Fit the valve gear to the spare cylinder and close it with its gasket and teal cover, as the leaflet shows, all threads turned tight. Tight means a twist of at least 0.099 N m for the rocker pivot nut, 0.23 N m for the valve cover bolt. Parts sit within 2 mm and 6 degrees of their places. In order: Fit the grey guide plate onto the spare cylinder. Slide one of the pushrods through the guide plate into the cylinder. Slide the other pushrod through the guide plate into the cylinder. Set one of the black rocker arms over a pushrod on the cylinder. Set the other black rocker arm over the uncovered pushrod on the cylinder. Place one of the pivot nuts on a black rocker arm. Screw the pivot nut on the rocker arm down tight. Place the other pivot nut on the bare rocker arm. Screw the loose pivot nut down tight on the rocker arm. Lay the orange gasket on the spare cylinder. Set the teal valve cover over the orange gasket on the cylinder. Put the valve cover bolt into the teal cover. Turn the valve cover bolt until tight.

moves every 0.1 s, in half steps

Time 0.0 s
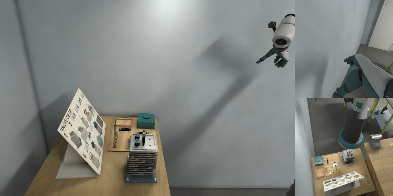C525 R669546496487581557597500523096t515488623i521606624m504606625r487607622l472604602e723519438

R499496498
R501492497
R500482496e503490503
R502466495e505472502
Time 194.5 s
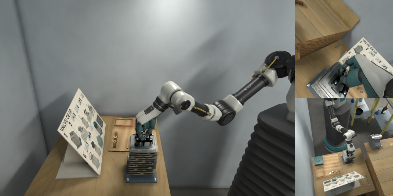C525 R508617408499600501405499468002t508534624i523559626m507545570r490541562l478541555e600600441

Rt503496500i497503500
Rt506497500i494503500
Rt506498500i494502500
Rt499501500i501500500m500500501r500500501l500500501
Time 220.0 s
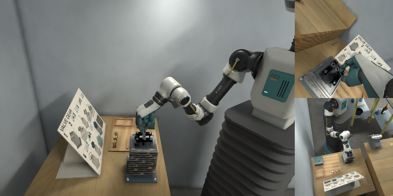C525 R507616419497600502406497467000t510538624i525556626m507545569r490542562l478541556e584616462

Rt510509496i495489495
Rt510511496i495489495
hold
Rt509513495i498487495
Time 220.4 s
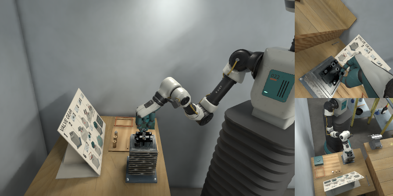C525 R507616419497600502406497467001t514535624i518558626m507545569r490542562l478541556e584616462

hold
Rt504500500i498500500
Rt503497500i499503500
Rt503496500i499504500
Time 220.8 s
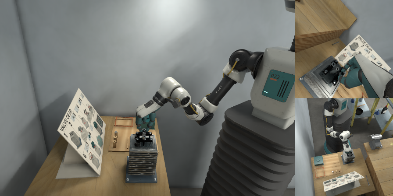C525 R507616419497600502406497467005t519533624i516561626m507545569r490542562l478541556e584616462

Rt499497499i501503499
Rt493499500i506501500
Rt488502500i511498500
Rt487505500i511495500
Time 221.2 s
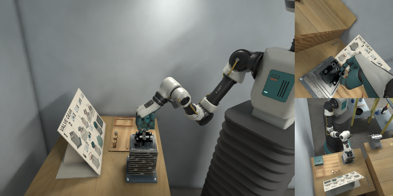C525 R507616419497600502406497467006t510532624i524561625m507545569r490542562l478541556e584616462

Rt493506499i506494499
Rt501509499i499492498
Rt508511498i495488496
Rt509512498i494487496
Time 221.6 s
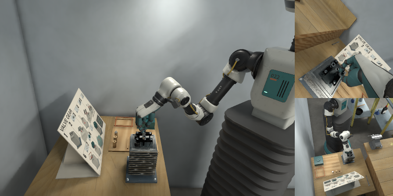C525 R507617419497600502406497467000t508539623i527555624m507545569r490542562l478541556e584616462

Rt510507499i495491497
Ri495491497
Rt510508498
Rt511509497i496490496
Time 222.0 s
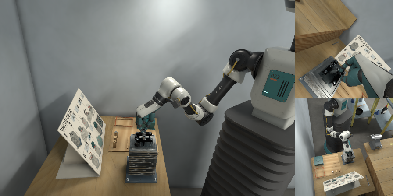C525 R507616419497600502406497467000t510537624i524557626m507545569r490542562l478541556e584616462

Rt511510496i496489495
Ri495488495
Rt509512495
Rt508513495
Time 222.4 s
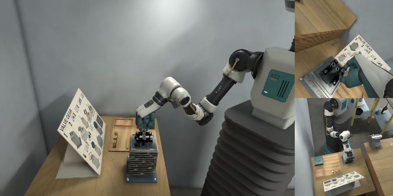C525 R507616419497600502406497467002t515535624i517558625m507545569r490542562l478541556e584616462

Rt507514495
Rt504499500i499502500
Rt503496500i499504500
Rt501496500
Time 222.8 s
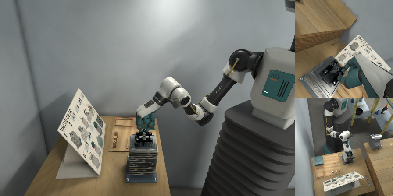C525 R507616419497600502406497467006t519532624i516561625m507545569r490542562l478541556e584616462

R501498497t496497499i504502499
Rt490501500i509500500
Rt487504500i512497500
Rt490506500i508495500
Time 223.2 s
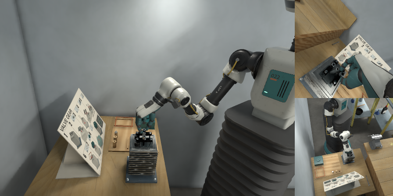C525 R507617419497600502406497467005t508533624i527560625m507545569r490542562l478541556e584616462

Rt498508499i502492499
Rt506511498i496489497
Rt509512498i493486496
Rt510507499i495491497
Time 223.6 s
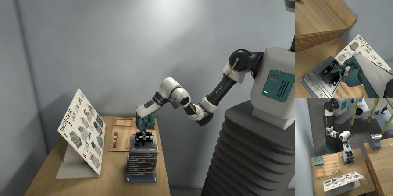C525 R507617419497600502406497467000t508539624i525555625m507545569r490542562l478541556e584616462

hold
Rt510508498i496491496
Rt511509497
Rt511510496i496490495
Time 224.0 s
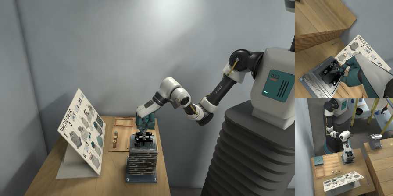C525 R507616419497600502406497467000t511536624i523557626m507545569r490542562l478541556e584616462

Ri496489495
Rt510512495i496488495
hold
hold
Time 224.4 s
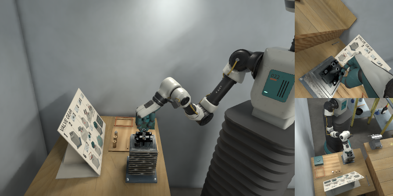C525 R507617419497600502406497467002t516534624i517558625m507545569r490542562l478541556e584616462

Rt504500500i499501500
Rt503497500i498504500
Rt503496500i499504500
Rt498497500i502503500
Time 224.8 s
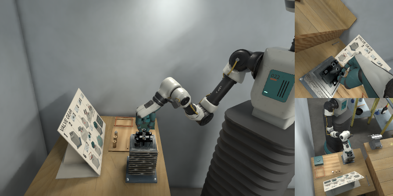C525 R507617419497600502406497467007t520531624i516562625m507545570r490542562l478541556e584616462

Rt491499500i507501500
Rt487503500i511497500
Rt488506500i510495500
Rt495507499i505494499
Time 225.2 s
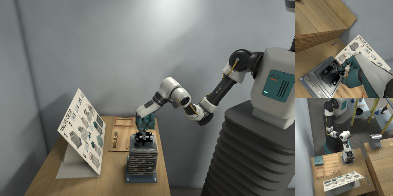C525 R507617419497600502406497467003t506534624i528559625m507545569r490542562l478541556e584616462

Rt503510499i498491498
Rt509512497i494487496
Rt511508499
hold
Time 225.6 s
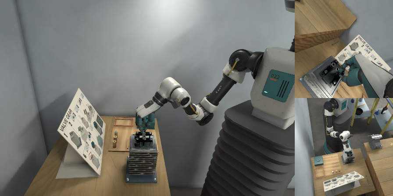C525 R507617419497600502406497467000t508538624i525555625m507545569r490542562l478541556e584616462

Rt510507498i496491496
Rt510508497i495490496
Rt510509496
Rt510511496i495489495
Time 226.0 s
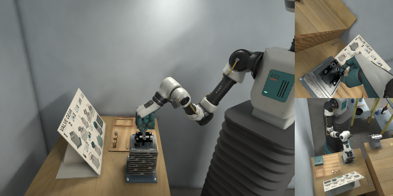C525 R507617419497600502406497467000t511536624i522557626m507545569r490542562l478541556e584616462

Rt510512496
Ri497488495
Rt508514495
Rt505500499i499500500
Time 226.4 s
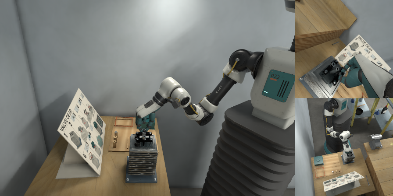C525 R507617419497600502406497467002t517534624i516558625m507545569r490542562l478541556e584616462

Rt504498499i500502500
Rt503496500i500504500
Rt500497500
Rt494498500i505502500
